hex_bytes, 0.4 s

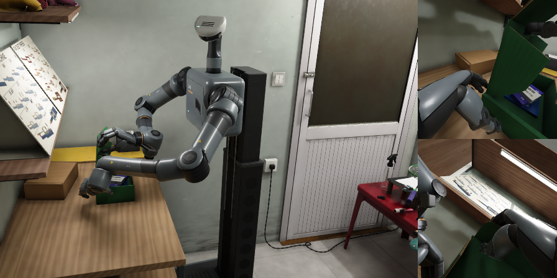R -405 574 1451, -80 48 -37, -42 -88 -25, 14, tips 17 33 124, 25 66 122, 6 62 124, -14 62 121. L -413 744 1400, 23 73 65, 95 0 -33, 77, tips 17 0 123, 28 -94 125, 6 -94 124, -17 -94 121. Base. Camera 807, 1 34 94, 100 -4 0

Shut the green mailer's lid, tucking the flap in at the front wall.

800800800800800800E818008008007F17AB80480080080080080080080280480180080080030A800800800800800800800800800800800800800800800
